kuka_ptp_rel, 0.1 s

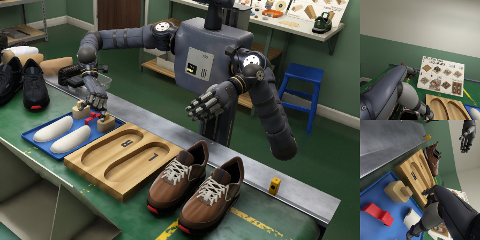R joints 66 61 -63 112 91 -55 -56, 532 -187 886, 48 1 -88, -2 100 0, 72, tips 15 -12 123, 16 105 124, 6 43 74, -10 40 66, -21 39 60. L joints 33 44 6 137 49 -84 75, 505 239 1082, 51 -63 -58, -85 -44 -28, 96, tips 15 12 123, 21 -106 124, 4 -106 125, -13 -107 122, -28 -104 102. Torso joints 580. Base. Camera 1322 759 1608, -71 -49 -51, -61 79 9

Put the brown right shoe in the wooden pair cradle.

R: GRIP(71.5)
L: PTP_REL {A1 2.11, A2 1.19, A3 -3.23, A4 -1.36, A5 2.78, A6 0.93, A7 -6.58}
